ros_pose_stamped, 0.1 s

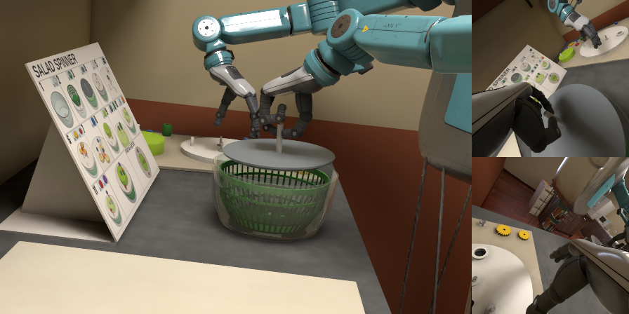R 297 -544 102, 0 0 -100, -36 93 0, 96, tips 15 -10 124, 21 102 125, 4 105 125. L 400 -201 161, 4 -5 -100, -57 82 -6, 0, tips 18 -35 106, 20 -54 109, 7 -45 63. Base. Camera 985 735 402, -46 -85 -25, -89 45 11
right_pose: {position: {x: 0.2968, y: -0.5439, z: 0.1020}, orientation: {x: 0.184, y: -0.983, z: 0.002, w: 0.001}}
right_gripper: {position: 0.0960}
right_thumb: {thumb_x: 0.0148, thumb_y: -0.0102, thumb_z: 0.1236}
right_index: {index_x: 0.0211, index_y: 0.1023, index_z: 0.1254}
right_middle: {middle_x: 0.0040, middle_y: 0.1047, middle_z: 0.1254}
left_pose: {position: {x: 0.3999, y: -0.2007, z: 0.1613}, orientation: {x: -0.299, y: 0.954, z: -0.029, w: 0.010}}
left_gripper: {position: 0.0003}
left_thumb: {thumb_x: 0.0177, thumb_y: -0.0346, thumb_z: 0.1063}
left_index: {index_x: 0.0204, index_y: -0.0544, index_z: 0.1085}
left_middle: {middle_x: 0.0065, middle_y: -0.0455, middle_z: 0.0629}
base: {forward: 0.0000, left: 0.0000, turn_left: 0.000}

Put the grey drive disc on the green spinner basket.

right_thumb: {thumb_x: 0.0148, thumb_y: -0.0105, thumb_z: 0.1238}
right_index: {index_x: 0.0213, index_y: 0.1037, index_z: 0.1255}
right_middle: {middle_x: 0.0041, middle_y: 0.1046, middle_z: 0.1246}
left_pose: {position: {x: 0.4001, y: -0.2007, z: 0.1583}, orientation: {x: -0.299, y: 0.954, z: -0.031, w: 0.015}}
left_gripper: {position: 0.0006}
left_thumb: {thumb_x: 0.0191, thumb_y: -0.0426, thumb_z: 0.1023}
left_index: {index_x: 0.0207, index_y: -0.0468, index_z: 0.1041}
left_middle: {middle_x: 0.0066, middle_y: -0.0455, middle_z: 0.0628}
base: {forward: 0.0001, left: 0.0001, turn_left: 0.000}
